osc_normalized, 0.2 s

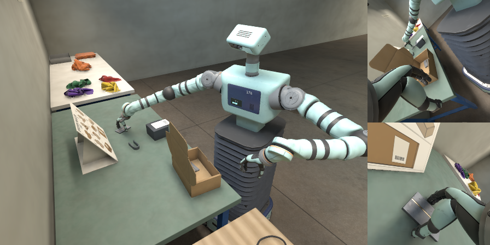R 427 -742 791, 0 -1 -100, 14 -99 1, 70, tips 13 -2 104, 18 80 105, 3 80 105. L 382 229 947, 0 0 -100, 1 100 0, 49, tips 13 -9 104, 17 -70 105, 3 -70 105. Base. Camera 1033 507 1576, -61 -62 -50, -70 72 -4

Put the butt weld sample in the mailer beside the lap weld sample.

[-0.001, 0.002, 0.005, 0.000, 0.000, 0.000, -0.45, -0.001, 0.037, 0.000, 0.000, -0.029, -0.001, -0.002, -0.036, 0.004, 0.000, 0.000, 0.000, 0.000, 0.000, 0.000, -0.21, 0.000, 0.000, 0.000, 0.000, 0.000, 0.000, 0.000, 0.000, 0.000, 0.000, 0.000, 0.000]
